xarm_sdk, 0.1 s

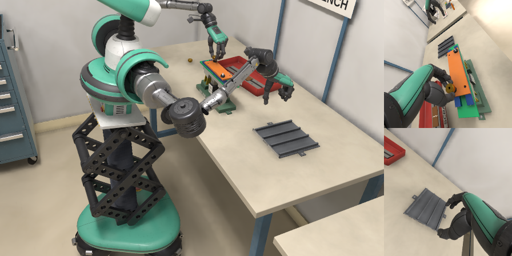R 491 -410 1074, 1 0 -100, 100 -1 1, 65, tips 15 6 125, 24 86 126, 6 87 125, -10 40 66, -21 39 59. L 488 65 1045, 2 1 -100, -24 97 1, 20, tips 16 -28 125, 24 -63 126, 6 -63 125, -10 -41 57, -22 -42 51. Base. Camera -279 -1309 1750, 35 73 -58, 91 -41 2
right.set_servo_cartesian([490.7, -410.4, 1073.8, 179.5, 0.2, 89.4])
right.set_gripper_position(576)
right.move_thumb(15.4, 6.4, 124.5)
right.move_index(23.7, 86.2, 125.6)
right.move_middle(6.3, 86.6, 125.4)
right.move_ring(-9.7, 40.1, 66.3)
right.move_little(-21.4, 39.4, 59.1)
left.set_servo_cartesian([488.3, 65.0, 1044.7, 179.6, 1.0, -165.9])
left.set_gripper_position(173)
left.move_thumb(15.5, -28.3, 124.5)
left.move_index(24.3, -63.1, 125.8)
left.move_middle(5.6, -62.6, 125.1)
left.move_ring(-10.0, -41.1, 56.8)
left.move_little(-21.8, -41.6, 51.4)
base.move(0.0, 0.0, 0.0)

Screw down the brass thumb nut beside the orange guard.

right.set_servo_cartesian([490.5, -410.0, 1074.0, 179.5, 0.2, 89.4])
right.set_gripper_position(581)
right.move_thumb(15.5, 5.8, 124.5)
right.move_index(23.7, 86.4, 125.6)
right.move_middle(6.3, 86.8, 125.4)
right.move_ring(-9.7, 40.1, 66.4)
right.move_little(-21.4, 39.5, 58.4)
left.set_servo_cartesian([487.6, 65.3, 1044.3, 179.5, 0.4, -192.4])
left.set_gripper_position(43)
left.move_thumb(15.7, -39.5, 121.5)
left.move_index(22.7, -53.5, 122.9)
left.move_middle(6.0, -57.1, 122.9)
left.move_ring(-10.6, -41.6, 56.4)
left.move_little(-21.4, -41.5, 51.3)
base.move(-0.2, 0.0, 0.0)
